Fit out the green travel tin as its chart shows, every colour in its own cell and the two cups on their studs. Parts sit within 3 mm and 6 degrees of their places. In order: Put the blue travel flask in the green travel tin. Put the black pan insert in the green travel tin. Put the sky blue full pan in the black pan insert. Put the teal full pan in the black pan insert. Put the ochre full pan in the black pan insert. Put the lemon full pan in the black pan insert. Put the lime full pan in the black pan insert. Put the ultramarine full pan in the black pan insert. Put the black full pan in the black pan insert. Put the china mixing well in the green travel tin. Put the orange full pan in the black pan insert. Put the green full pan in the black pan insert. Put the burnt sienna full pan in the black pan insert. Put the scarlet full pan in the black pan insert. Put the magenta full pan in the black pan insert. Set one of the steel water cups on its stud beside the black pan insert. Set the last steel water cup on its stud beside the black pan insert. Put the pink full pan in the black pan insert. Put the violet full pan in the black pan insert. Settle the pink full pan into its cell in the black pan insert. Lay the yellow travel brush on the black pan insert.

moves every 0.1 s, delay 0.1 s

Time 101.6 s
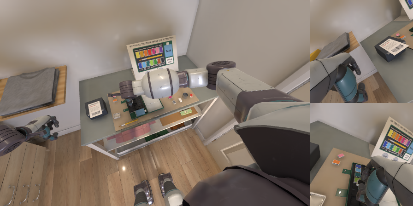C556 R455668360495599488489511599004t524540634i527573636m509554580e574590345 L358655301501600499539499408017t524468633i526416635m508446593e335559173

R506514485497488504500
R502510494
R500504499
R500501500499500500500
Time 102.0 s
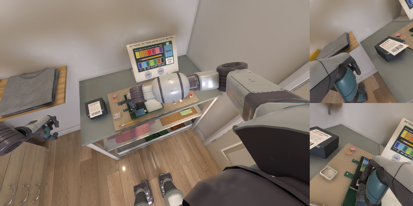C556 R458673352493598484468513594005t524540634i527573636m509555579e583590342 L358655301501600499539499408017t524468633i526416635m508446593e335559173

hold
hold
hold
R500504501497502505500
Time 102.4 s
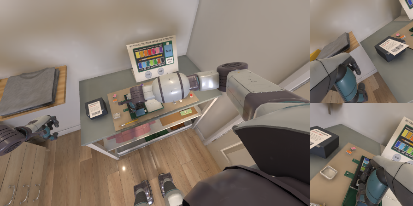C556 R458673352493598483468514594005t524540634i527573636m509555579e583590342 L358655301501600499539499408017t524468633i526416635m508446593e335559173

R501507501495504508500
R502508500496504506500
R501506500
R500504502
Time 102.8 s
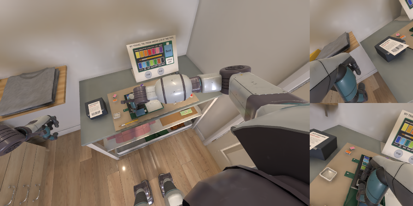C556 R458676352485597479470516594005t524540634i527573636m509555579e586592340 L358655301501600499539499408017t524468633i526416635m508446593e335559173

R500502503501500500500
R500502501506499498500
R500503497512499497500e492505501
R499503496514499496500
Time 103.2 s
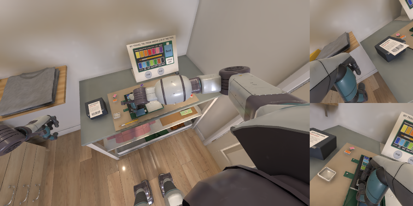C556 R458677353487598484470511595005t524539634i527573636m509555579e586593339 L358655301501600499539499408017t524468633i526416635m508446593e335559173

R499502496512500496500
R499501498507500498500
hold
hold
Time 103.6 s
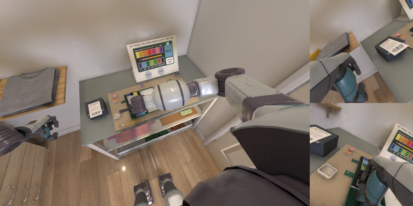C556 R458678352490600498470499595005t524540634i527573636m509555579e583595339 L358655301501600499539499408017t524468633i526416635m508446593e335559173

hold
Rt501503499i501497499
Rt499500500i500499500
Rt500499500i500501500
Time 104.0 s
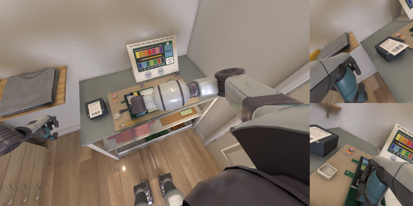C556 R458678352490600498470499595005t524540634i527573636m509555579e583595339 L358655301501600499539499408017t524468633i526416635m508446593e335559173

hold
Rt500498500i499502500
Rt500497500i499505500m500499504
Rt500494500i499508500m500499508
Rt500492500i499510500m500499511
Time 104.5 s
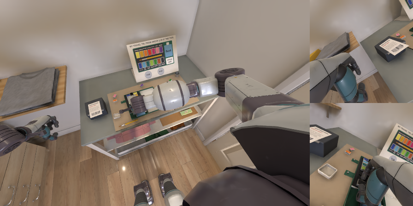C556 R458678352490600498470499595008t524537633i526576636m509555581e583595339 L358655301501600499539499408017t524468633i526416635m508446593e335559173

Rt501490500i499511500
Rt500489502i499511499m500500506
Rt500491503i499509501
Rt500496501i499505501
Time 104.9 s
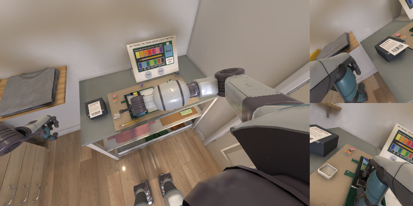C556 R458678352490600498470499595026t524525634i525590635m509554591e583595339 L358655301501600499539499408017t524468633i526416635m508446593e335559173

Rm500500501
hold
R500497500
R500492500
R497488499500495500500
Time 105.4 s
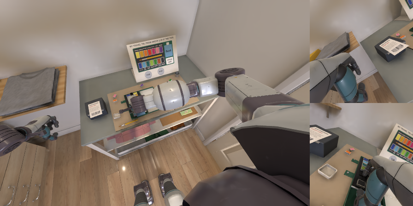C556 R458677352490600498470499595030t524523635i524593637m509554592e583595339 L358655300501600499539499408017t524468633i526416635m508446593e335559173

R492487496501488500500
R486489494501479500500e500482508
R481491492501472500500e498478511
R478494491502467500500e496475513
